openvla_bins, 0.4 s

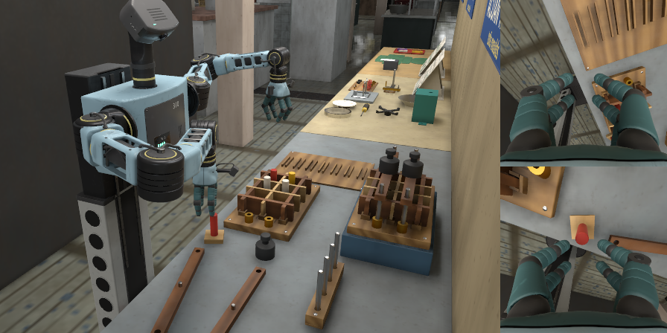R -124 114 1238, -1 92 39, -1 39 -92, 37, tips 18 -27 131, 19 27 131, -19 27 131, -19 -28 131. L 101 -187 1648, 0 92 40, 73 27 -63, 28, tips 18 22 131, 19 -22 131, -19 -22 131, -19 21 131. Base. Camera 693, 0 -92 -39

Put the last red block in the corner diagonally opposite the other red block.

129 138 133 128 128 128 86 128 128 128 128 128 128 128 128 128 128 128 128 128 128 128 128 128 128 64 128 128 128 128 128 128 128 128 128 128 128 128 128 128 128
